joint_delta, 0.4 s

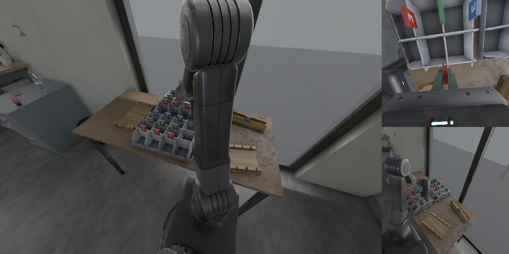R joints -36 25 103 -1 52 -52, 415 172 155, 1 -1 -100, 100 -3 1, 10. Torso joints 448. Base. Head 19 46. Camera -93 27 690, 66 23 -72, 33 -95 0

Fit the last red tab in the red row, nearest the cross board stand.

R381474563508465591490 E500500
